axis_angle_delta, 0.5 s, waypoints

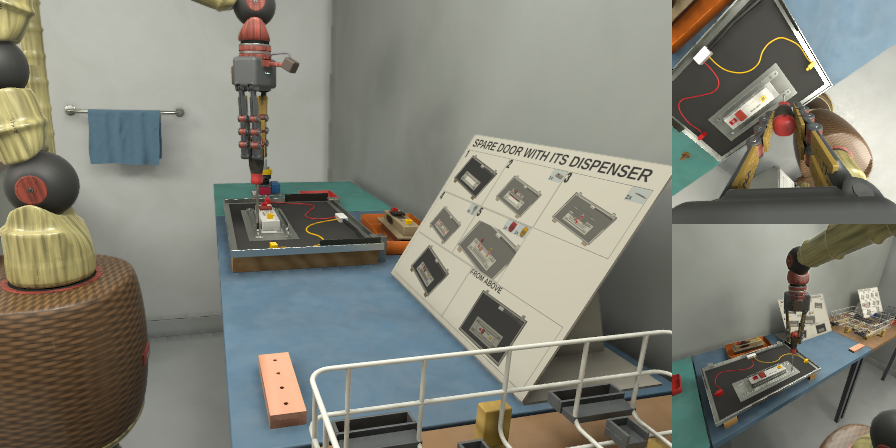R 445 19 189, 0 0 -100, -50 -87 0, 30. Camera 431 -1037 301, 17 95 -25, 99 -17 2

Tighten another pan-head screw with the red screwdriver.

position: 0.0 0.1 -0.4; rotation: 0.01 0.00 -1.00 35.8; gripper: 0.0
